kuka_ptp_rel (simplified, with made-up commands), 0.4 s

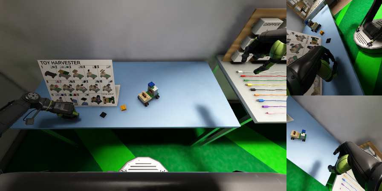R joints 66 82 -31 118 88 -89 25, 402 -358 1173, -1 0 -100, 99 17 -1, 27, tips 15 17 124, 15 76 125, 6 43 74, -10 41 66, -21 39 60. L joints 24 62 -39 68 109 -71 -98, 392 427 777, -1 0 -100, -16 99 0, 3, tips 18 -33 107, 18 -58 108, 7 -44 64, -10 -41 57, -21 -41 51. Torso joints 460. Base. Head 0 54. Camera 95 1 1419, 59 0 -81, 0 -100 0

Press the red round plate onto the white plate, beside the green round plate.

R: PTP_REL {A1 0.05, A2 -0.18, A3 -0.04, A4 -0.09, A5 -0.12, A6 -0.10, A7 0.00}
R: GRIP(27.4)
L: PTP_REL {A1 1.90, A2 1.69, A3 0.19, A4 16.08, A5 -4.77, A6 5.96, A7 21.55}
L: GRIP(0.0)
L: SET_thumb({thumb_x -1.2, thumb_y -0.8, thumb_z -0.8})
L: SET_middle({middle_x 0.0, middle_y -1.0, middle_z -1.6})
L: SET_ring({ring_x -0.9, ring_y -1.0, ring_z -1.2})
